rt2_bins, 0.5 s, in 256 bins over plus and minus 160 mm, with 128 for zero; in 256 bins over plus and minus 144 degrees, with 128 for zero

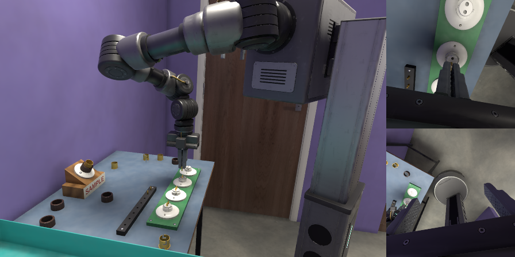R 453 -240 484, 0 0 -100, -26 -97 0, 110. L 344 193 86, 0 1 -100, -86 -52 0, 3. Camera -242 795 453, 64 -72 -26, -74 -68 4

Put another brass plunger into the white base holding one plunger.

0 128 128 128 128 128 128 0 128 125 118 128 128 128 254
